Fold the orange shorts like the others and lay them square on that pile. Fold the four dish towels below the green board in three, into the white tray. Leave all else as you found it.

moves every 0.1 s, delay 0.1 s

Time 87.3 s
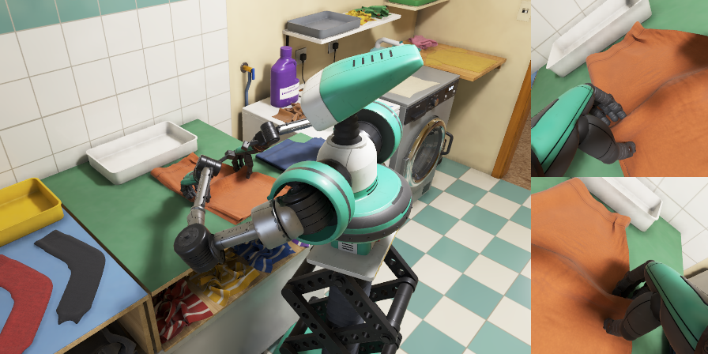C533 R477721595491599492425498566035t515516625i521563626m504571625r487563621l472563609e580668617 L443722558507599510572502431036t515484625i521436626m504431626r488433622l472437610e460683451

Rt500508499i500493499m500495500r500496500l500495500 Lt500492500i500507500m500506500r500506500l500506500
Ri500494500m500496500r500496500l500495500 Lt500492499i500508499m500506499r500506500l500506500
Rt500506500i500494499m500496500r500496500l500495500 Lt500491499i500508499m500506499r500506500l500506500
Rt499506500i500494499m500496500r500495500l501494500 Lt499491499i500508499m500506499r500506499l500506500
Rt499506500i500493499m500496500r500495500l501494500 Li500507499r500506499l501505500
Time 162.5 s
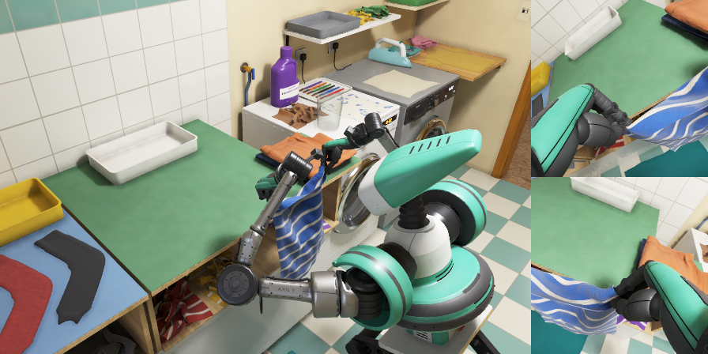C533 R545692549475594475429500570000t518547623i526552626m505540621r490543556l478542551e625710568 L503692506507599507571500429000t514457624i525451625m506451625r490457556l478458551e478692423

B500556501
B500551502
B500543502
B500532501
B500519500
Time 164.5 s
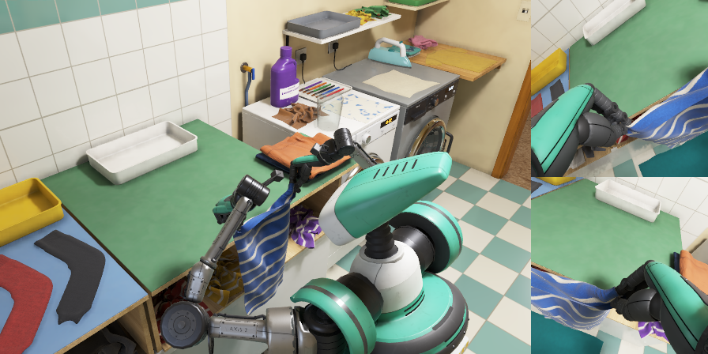C533 R524693529476594475429500570000t518547623i526552626m505540621r490543556l478542551e609708549 L480693484507599507571500430000t514457624i525451625m506451625r490457556l478458551e459690400

R501500503e508494501 L497500498e500495493
R501500503e509494501 L497500498e500495493
R501499502e507495501 L497500498e500496494
R502500503 L497500499
R500500499 L501499500
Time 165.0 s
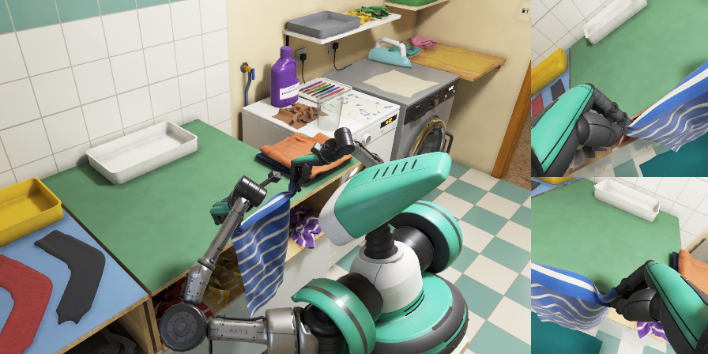C533 R524693530476594475429500570000t518547623i526552626m505540621r490543556l478542551e613706550 L478693483507599507571500430000t514457624i525451625m506451625r490457556l478458551e459688397

hold
R500499499
hold
hold
hold
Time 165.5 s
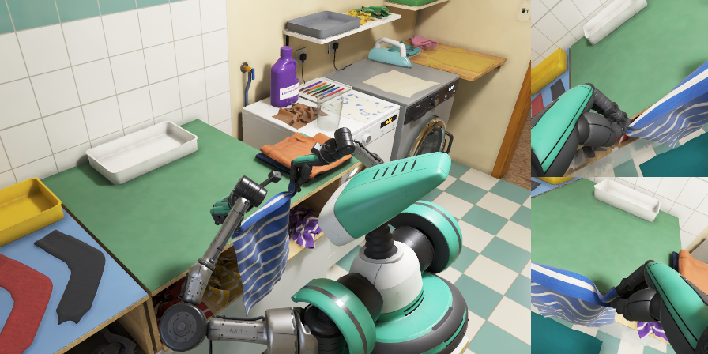C533 R524693530476594475429500570000t518547623i526552626m505540621r490543556l478542551e612706550 L479693483507599507571500430000t514457624i525451625m506451625r490457556l478458551e459688397

hold
hold
R496505505501500500500 L496506504
R491512510 L491513510501500501500
R487518514502500500500 L485518515
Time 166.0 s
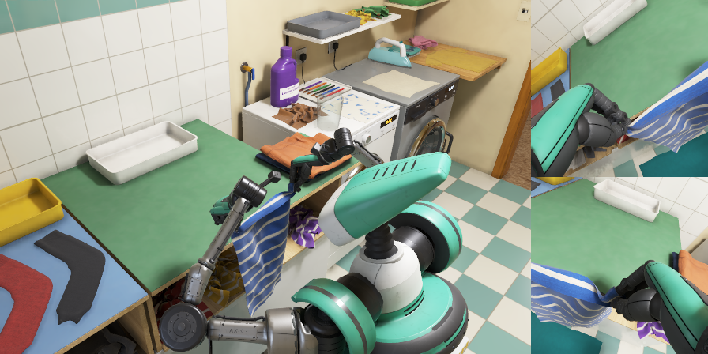C533 R523695531475594476429499570000t518547623i526552626m505540621r490543556l478542551e612707549 L478695485507599508571500430000t514457624i525451625m506451625r490457556l478458551e459690397

R484520516503500500500 L483520517501500501500
R482520518503500500500 L482521518501501501500
R481519519503501500500 L481519519502501501500
R481517519503501500500 L480516520502500502500
R481513520503500500500 L480514520
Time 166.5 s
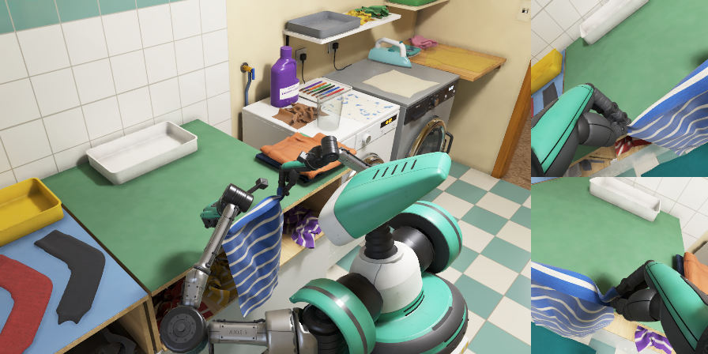C533 R513705541476595480429497570000t518547623i526553626m505540621r490543556l478542551e610711549 L468705495505599509571503429000t514457624i525451625m506451625r490457556l478458551e459695400

R480510520 L480510521501500501500
R480507521 L480507521
R479506521 L478506521501500501500
R479505522 L478506521
R479505522 L478505522e502498515
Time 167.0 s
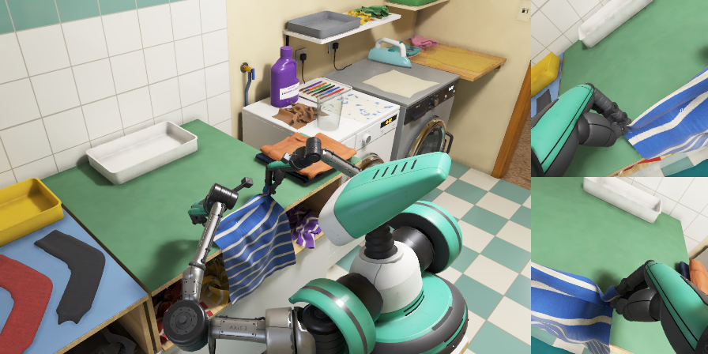C533 R502710552476595481429496570000t518547623i526553626m505540621r490543556l478542551e602712548 L456711506504599510571504429000t514457624i525451625m506451625r490457556l478458551e460697407

R478504522 L478504523
R478503523 L477502523
R477504523 L476503523
R476503524 L475503524
R477502524 L476502524
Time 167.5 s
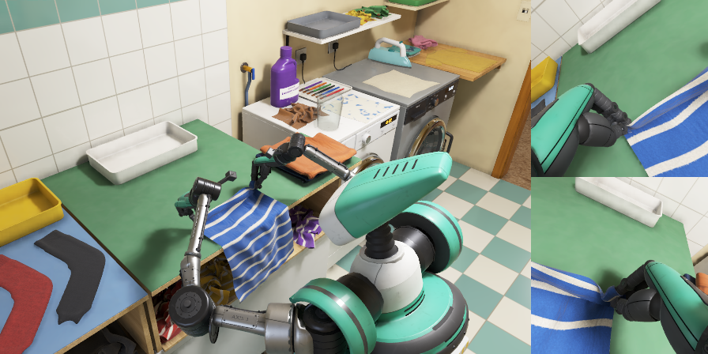C533 R489713565476595481429496570000t518547623i526553626m505540621r490543556l478542551e592710546 L444713519504599510571504429000t514457624i525451625m506451625r490457556l478458551e462696418

R478501522 L478501522
R480500520 L480499520
R484499516 L483499516
R488499512 L487499512
R494499507
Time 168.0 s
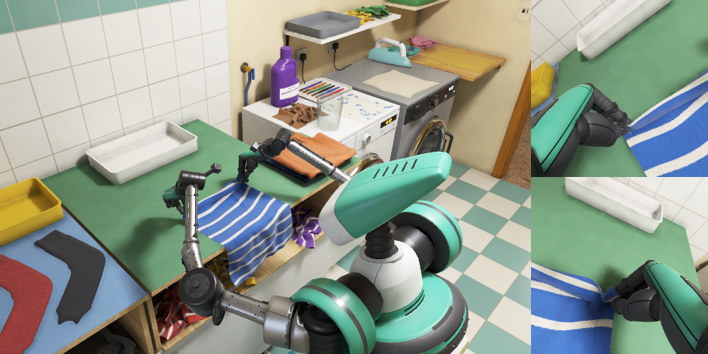C533 R478714575476595481429496570000t518547623i526553626m505540621r490543556l478542551e581705543 L433714530504599510571504429000t514457624i525451625m506451625r490457556l478458551e466694429

L498498501
hold
L500499500
hold
hold
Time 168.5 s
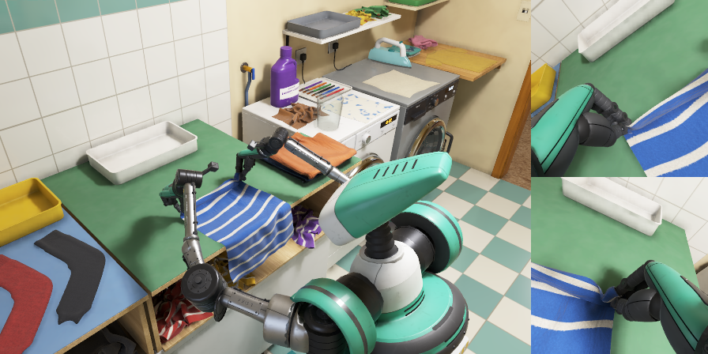C533 R477714577475595482429495570000t518547623i526553626m505540621r490543556l478542551e581705543 L432714531503599511571505429000t514457624i525451625m506451625r490457556l478458551e466694430

R500499500e504493503
R500498500e508486506
Re510482507
Re511480507
Re510479506 Le499497499
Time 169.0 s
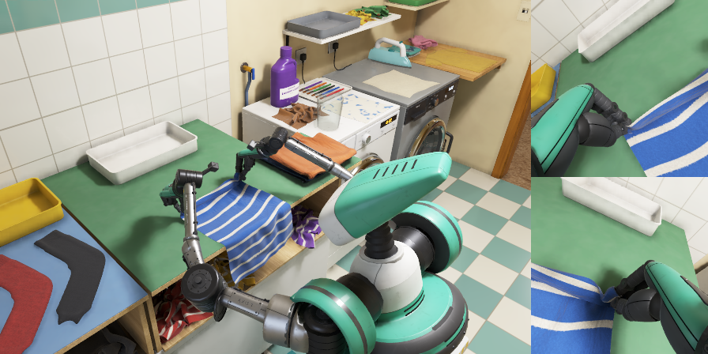C533 R477714576476595482429495570000t518547623i526553626m505540621r490543556l478542551e584698546 L432714531503599511571505429000t514457624i525451625m506451625r490457556l478458551e466694430

R500498500e509480503
Re507478502
Re507478501
R501499500e506479501
Re504479500
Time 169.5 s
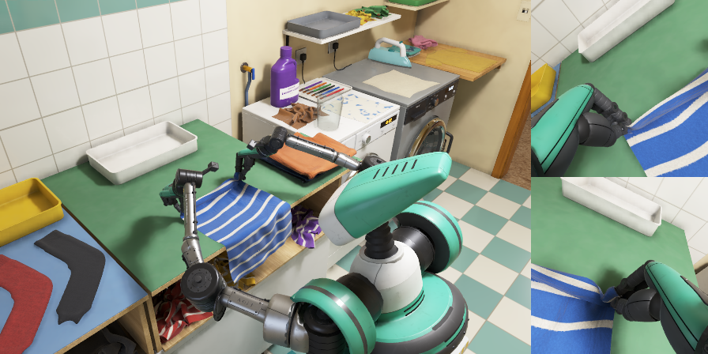C533 R477714576476595482429495570000t518547623i526553626m505540621r490543556l478542551e588686547 L432714531503599511571505429000t514457624i525451625m506451625r490457556l478458551e466693429

Re504484499
hold
hold
R500500500501500500500
hold
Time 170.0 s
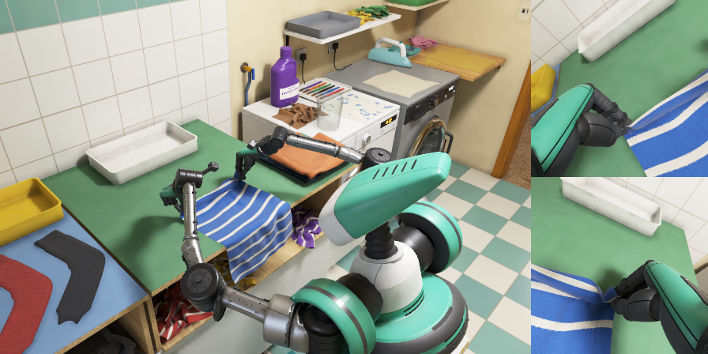C533 R477714576476595482429495570000t518547623i526553626m505540621r490543556l478542551e589682547 L432714531503599511571505429000t514457624i525451625m506451625r490457556l478458551e466693429

hold
R501499500500500500500
B503500500
B507500500
B512500500
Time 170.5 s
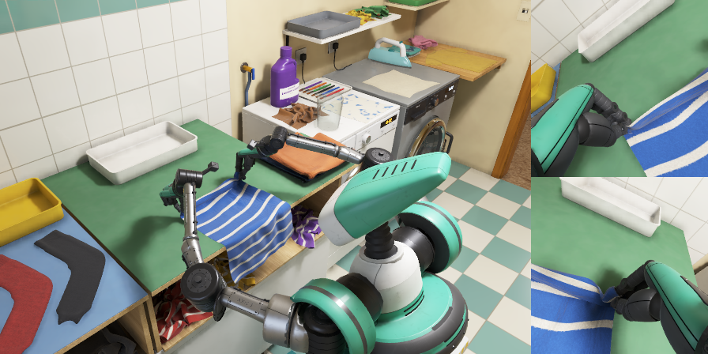C533 R477713577476595483429495570000t518547623i526553626m505540621r490543556l478542551e588682548 L432713531503599511571505429000t514457624i525451625m506451625r490457556l478458551e465693430

R499501501 B515500500
B518500499
B521500499
B524500500
B527500500
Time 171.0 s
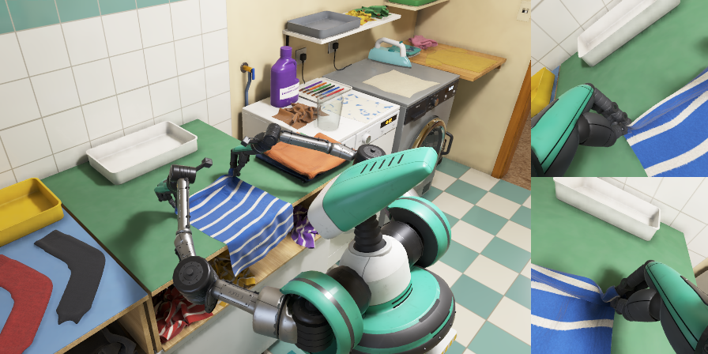C533 R470713584476595483429495571000t518547623i526553626m505540621r490543556l478542551e581682555 L425714538503599511571505429000t514457624i525451625m506451625r490457556l478458551e457693438

B529500499
B531500499
B532500499
B533500499
B533500500
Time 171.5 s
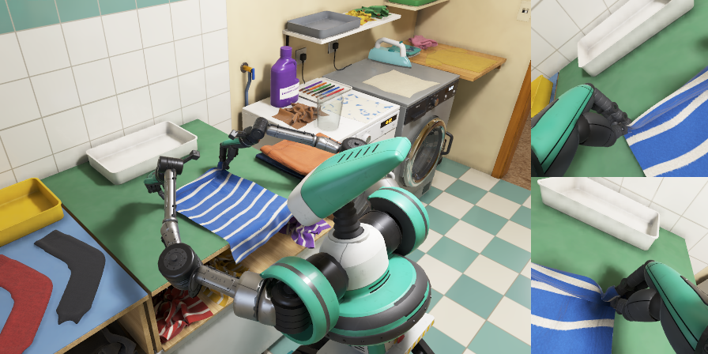C533 R459714596476595483429495571000t518547623i526553626m505541621r490543556l478542551e569682567 L413714550503599511570505429000t514457624i525451625m506451625r490457556l478458551e445694450

B532500500
B532500499
B531500499
B530499499
B527499500
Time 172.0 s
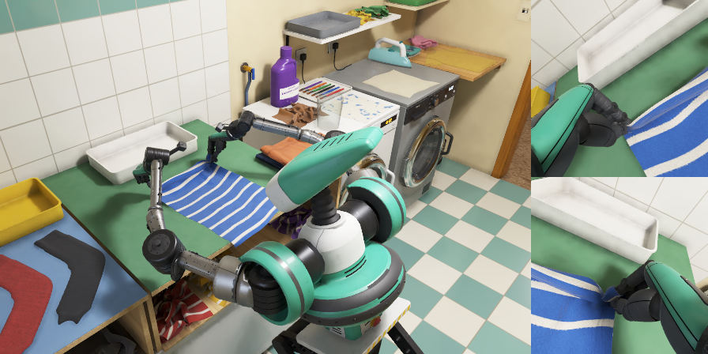C533 R447714609476595483430495571000t518547623i526553626m505541621r490543556l478542551e557682580 L401714563503599511570505429000t514457624i525451625m506451625r490457556l478458551e433694463

B525500500
B522500499
B520500499
B516500500
B512500500
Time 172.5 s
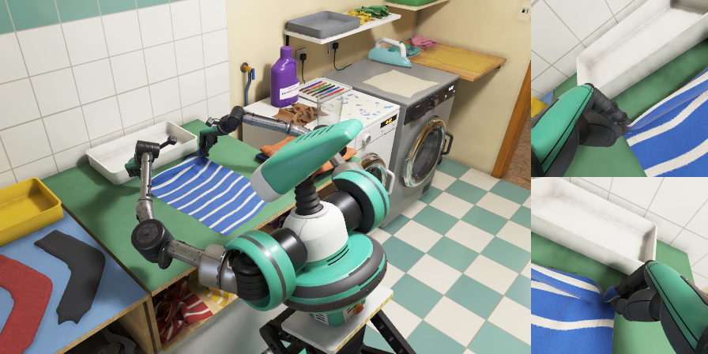C533 R438714618476595483430495571000t518547623i526553626m505541621r490543556l478542551e549682588 L392714573504599511570505429000t514457624i525451625m506451625r490457556l478458551e425693471

B508500500
B505500500
hold
hold
hold
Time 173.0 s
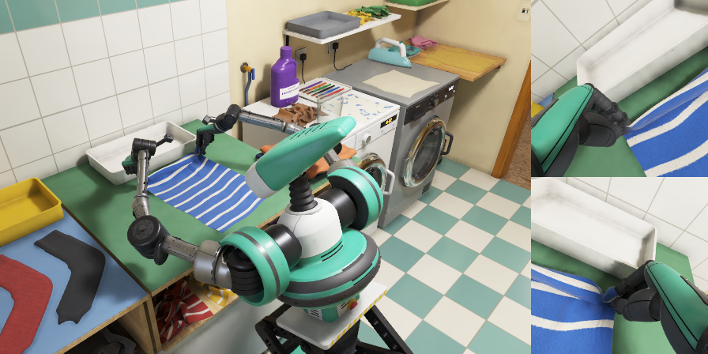C533 R436714620476595483430495571000t518547623i526553626m505541621r490543556l478542551e547682590 L390714575504599511570505429000t514457624i525451625m506451625r490457556l478458551e423693473

hold
hold
R499504501 L499504501t508457473
R499508501t502528483i493483493m499495495r500499502l500499501 L499508501t506468483i494514493m499512491r500501502l500500501
R500508502t498501497i497499498m501513502r500497504l501498505 L498508500t503494495i499496499m500494498r500501503l501502505
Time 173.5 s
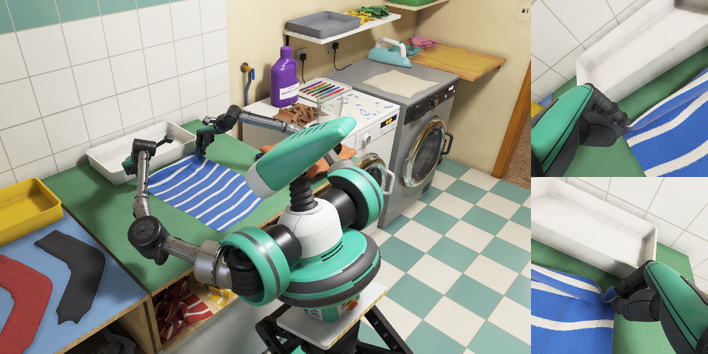C533 R436716621476595483430495571000t518547623i527553626m505541621r490543556l478542551e547683590 L390716575504599511570505429000t515457624i525451625m506450625r490457556l478458551e423694473

R501503503t497478501i498514499m501522503r500499506 L498503499t501516500i500482501m501481500r500502508
R503498504t497474501i498517499m501529504r500499508l501498507 L497499497t500522500i497479500m500480500r500501505l501502507
R505496504t495470502i498516497m500530504 L497496496t499525502i497481499m500482501
R505496503t498486500i499508499m500514501r500499503 L498495497t499511501i498492500m500493501r500500502
R504495502t499497501i499501500m500503501r500500502 L498495498t500502500m500499500
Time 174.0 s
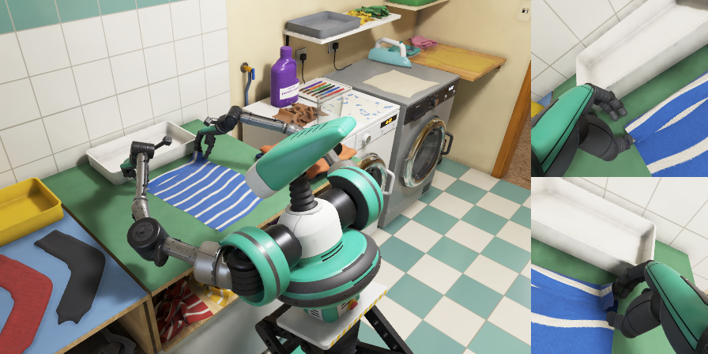C533 R438715623476595483430495571038t515520624i524573625m506574625r490540565l479539559e548683590 L388716574503599511570505429037t515479624i523428625m506428625r490459563l479461559e423694472

R503494502t500503501m500497501 L499494498t500498500i500502500m500502500r500500502
R502493501i500498500m500497500r500500501 L499493498t500498500r500500502
R502491501i500499500 L499491498
R502490501 L500491498
R502490500 L501490498
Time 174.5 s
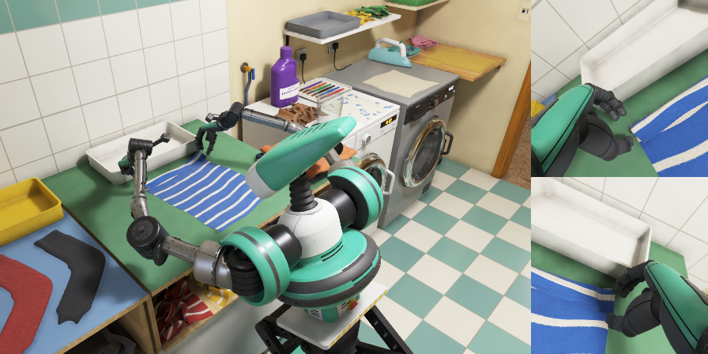C533 R439712624476595483430495571032t515523625i524571625m506570625r490540566l479539559e549682590 L388712573503599511570505429032t515477624i523430625m506430625r490459565l479461559e423693472

R502489499 L500489498
R502487499 L500487499
R501488499 L501488499
R501492499 L501492499
hold
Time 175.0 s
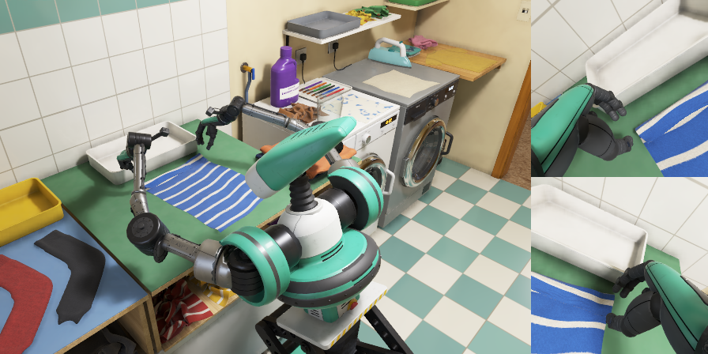C533 R439706623476595483430495571032t515523625i524571625m506570625r490540566l479539559e549680590 L388707572504599511570505429032t515477624i523430625m506430625r490459565l479461559e423690473

R500500500
hold
hold
hold
R506492492501500498500t500495500i500505500m500505500 L508492493499500500500t500506500i500494500m500494500
R511484483503500495500t500491500i500509500m500509500 L516485486498500500500t500509500i500491500m500491500
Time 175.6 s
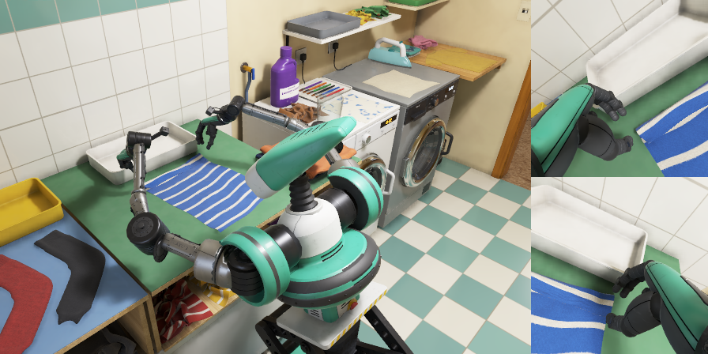C533 R440706623476596483430495571032t515523625i524571625m506570625r490540566l479539559e549680590 L388706572504599510570505429032t515477624i523430625m506429625r490459565l479461559e423690472

R517478474505500492500i500508500e512480498 L523478479498499500500
R521477469507500490500 L528477475497499500500
R523480467507500490500 L531481473496500500500
R524488467506500490500 L531489473496500499500
R524493467503500493500 L531494474497500499500e494498481
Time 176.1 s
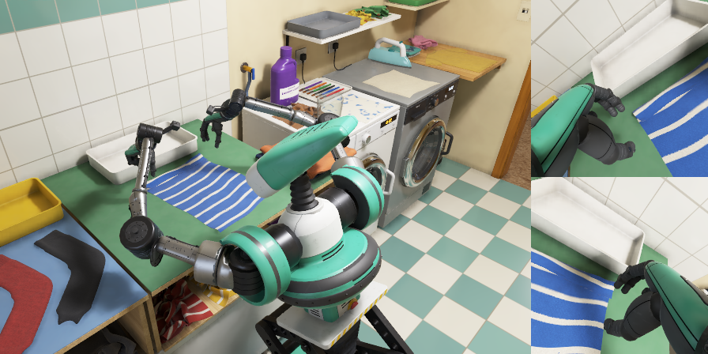C533 R451696608491599494430498571050t515514625i524579625m506579625r490540566l479539559e556670589 L402696560503600506571502429050t515486624i523421625m506421625r490459565l479461559e420688463

R526497468501500496500e521493501 L532498473e494499479
R528499467 L533500471
R529499466 L533499470
R529501466 L533501470
R529502467 L533503471
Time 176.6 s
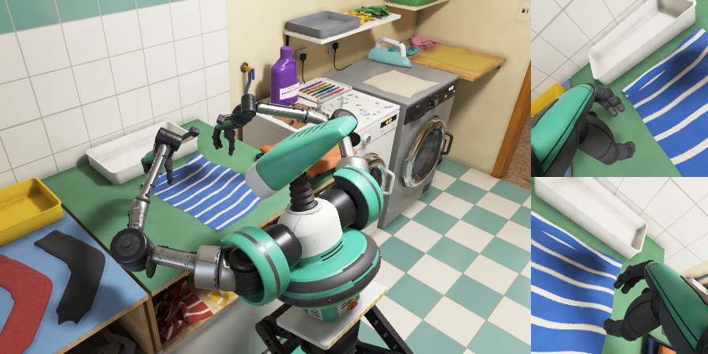C533 R466695591496600497430499571050t515514625i524579625m506579625r490540566l479539559e569669590 L420695544503600504571501429050t515486624i523421625m506421625r490459565l479461559e417689452

R527503469e521499499 L531504473
R525503472e518498498 L529504475
R521503477e514500499 L524504480e499498489
R515503483e511500499 L517504485
R508502491e505499499 L509502492
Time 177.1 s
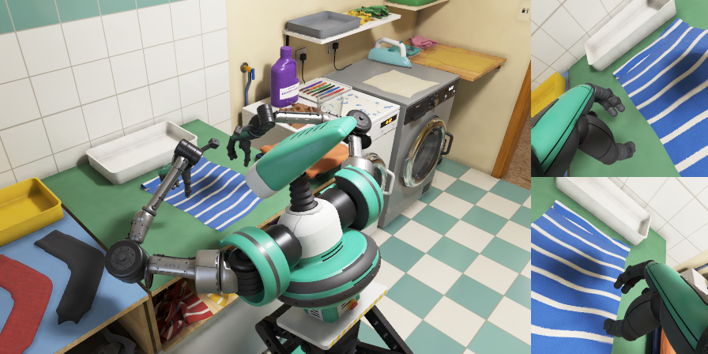C533 R479697576496600497430500571050t515514625i524579625m506579625r490540566l479539559e578669589 L435697531503600504571501429050t515486624i523421625m506421625r490459565l479461559e416689445

Re501500500
hold
R500500500
hold
hold
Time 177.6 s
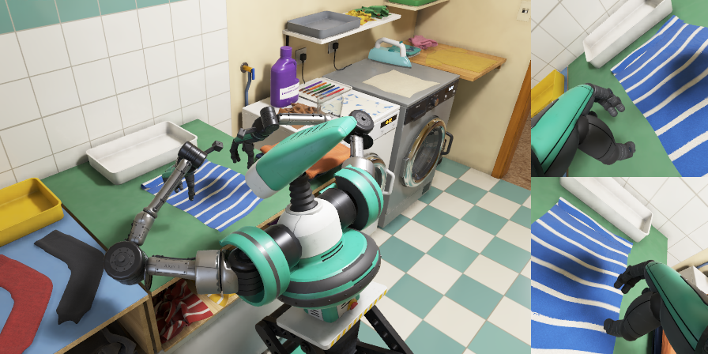C533 R480697575496600496430500571050t515514625i524579625m506579625r490540566l479539559e578669589 L436697530504600504571500429050t515486624i523421625m506421625r490459565l479461559e416689444

R500499499
hold
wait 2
R498502508501498500500t500503500i500499500 L504502507500499501500t500497500
R496506517501497500500t501511499i499495500m500496500r500500499l500500499 L507505514499498501500t501488499i500505500m500504500r500500499l500500499
R495511525501496499500t500503500i500498500m500498500r500500499l500500501 L508510520499497501500t500497500i500502500m500502500r500500501l500500501
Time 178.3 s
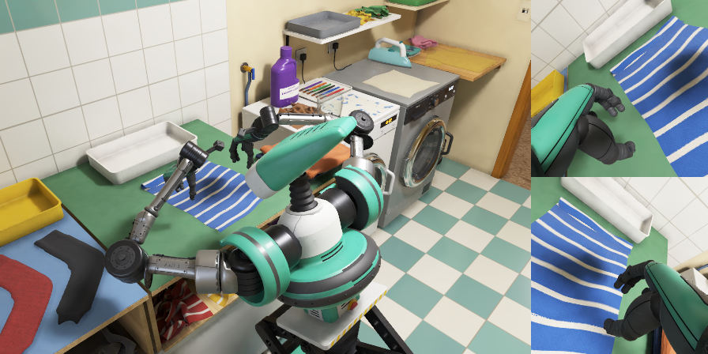C533 R479699578497600497428500569046t515517625i524578625m506579625r490540566l479539559e579671590 L437699533503600503572500430046t515482624i523422625m506421625r490459565l479461559e417689448

R494514527502495499500t500508499i500496500m500496500l500501500 L509513522499496501500t500491499i500504500m500504499r499500500l500500499e503491520
R495516523502494499500t500496500i501500500m500499500r500500501l500500501 L509515520499496501500t499504500i501500500m500501500r500500501l500500501e503491517
R496516519502494500500 L507516515499496502500i501500500
R497517513502494500500i500501500m500501500 L505519510499497501500i500499500
R498519508502495499500t500498500 L503520507499497501500
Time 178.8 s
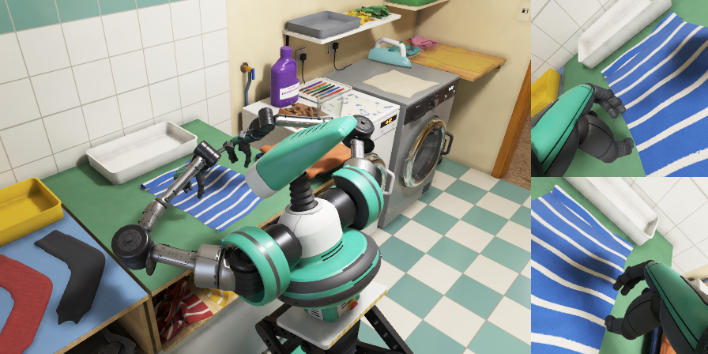C533 R477707590499600499421499561043t515518624i524576626m506576625r490540566l478539560e580676591 L441707543500600501576500435043t515481624i524424625m506424625r490459566l479461560e418688458

R499521503 L501522503
R500522500 L501523500
R501519499 L500520499
R500513499 L500513500
R500507500 L500507500
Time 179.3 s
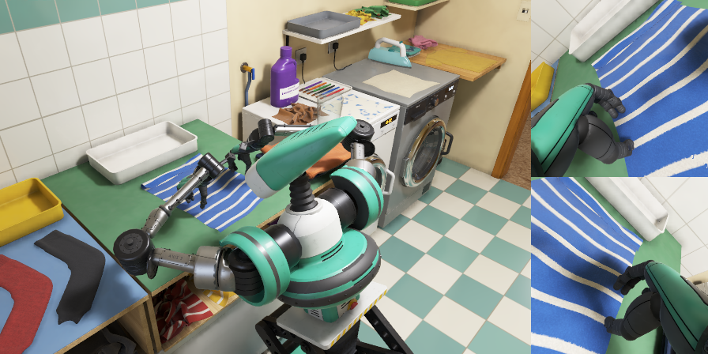C533 R476718590499600500419499559044t515517624i524576625m506576625r490540567l478539560e581680591 L442718543500600500577500437043t515482624i524424625m506424625r490459566l479461560e418693457

hold
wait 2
L501500499
R500501500 L501501499
L500502500
R500502500 L500502500
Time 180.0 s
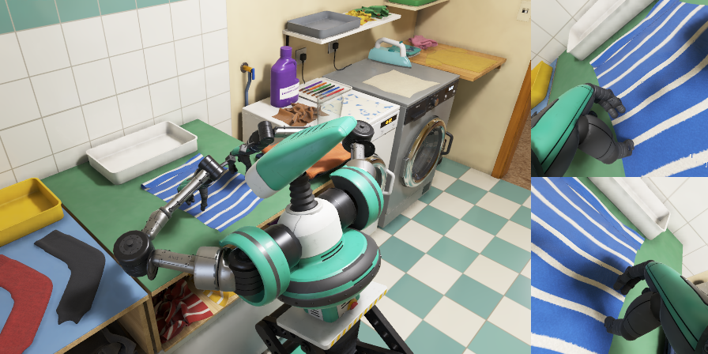C533 R476719590499600500419499559044t515517624i524576625m506576625r490540567l478539560e581680591 L442719543499600500577500437043t515482624i524424625m506424625r490459566l479461560e418694457

R500502500 L500502500
R501502499 L500502500
R501502499 L500502500
R500502500 L500502500
R500502500 L501502500
